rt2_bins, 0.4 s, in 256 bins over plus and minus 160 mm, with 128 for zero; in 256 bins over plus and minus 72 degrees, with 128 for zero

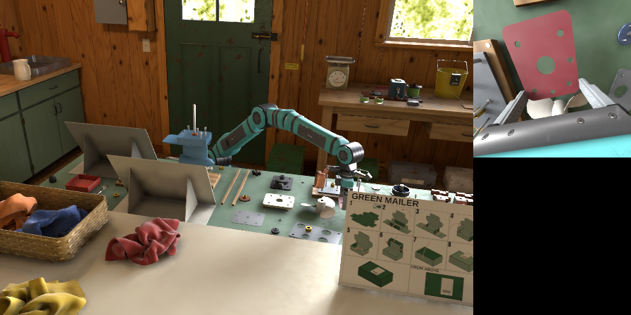R 722 742 62, 0 -1 -100, 100 9 0, 101. Base. Camera 2351 628 967, -89 -20 -41, -22 97 2

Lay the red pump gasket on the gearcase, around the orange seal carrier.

0 125 90 174 125 127 156 40 128 128 128
